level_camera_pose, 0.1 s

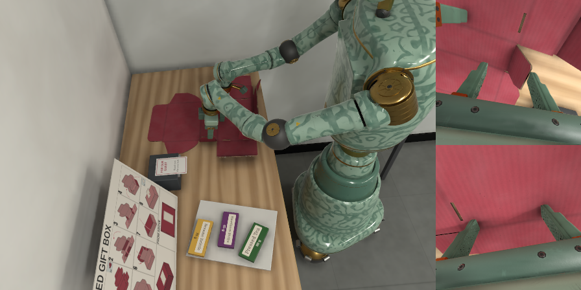R -73 1083 1064, -14 99 -1, 6 0 -100, 99. L -113 1013 899, -14 98 12, 3 13 -99, 65. Base. Camera 1099, -6 78 62, 100 8 0
R482771516486599499506500400099 L472753475486598512503513401065 B500500500

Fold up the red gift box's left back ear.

R482773516487599501506501400100 L471753482485596522503523403064
